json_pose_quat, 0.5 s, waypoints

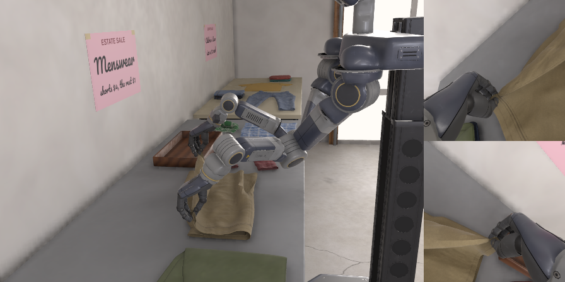R 600 -121 862, 6 0 -100, 100 -5 6, 0, tips 13 49 121, 21 57 126, 2 58 125, -12 51 122, -28 53 109. L 528 302 821, 0 0 -100, -100 6 0, 0, tips 14 -49 120, 19 -61 125, 3 -56 124, -12 -54 122, -28 -56 109. Base. Camera 279 1279 1357, 18 -94 -30, -98 -17 -5
{"right": {"position": [0.600, -0.121, 0.862], "rotation": [0.024, 0.724, 0.689, 0.022], "gripper": 0.000, "thumb": [0.013, 0.049, 0.121], "index": [0.021, 0.057, 0.126], "middle": [0.002, 0.058, 0.125], "ring": [-0.012, 0.051, 0.122], "little": [-0.028, 0.053, 0.109]}, "left": {"position": [0.528, 0.302, 0.821], "rotation": [0.001, 0.687, -0.726, -0.002], "gripper": 0.000, "thumb": [0.014, -0.049, 0.120], "index": [0.019, -0.061, 0.125], "middle": [0.003, -0.056, 0.124], "ring": [-0.012, -0.054, 0.122], "little": [-0.028, -0.056, 0.109]}, "base": [0.000, 0.000, 0.000]}

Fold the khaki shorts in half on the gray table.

{"right": {"position": [0.627, -0.124, 0.812], "rotation": [0.007, 0.727, 0.687, 0.009], "thumb": [0.021, 0.080, 0.099], "index": [0.020, 0.032, 0.113], "middle": [0.005, 0.045, 0.119]}, "left": {"position": [0.533, 0.302, 0.800], "rotation": [0.001, 0.688, -0.726, -0.002], "thumb": [0.021, -0.078, 0.100], "index": [0.020, -0.035, 0.113], "middle": [0.004, -0.047, 0.119]}}
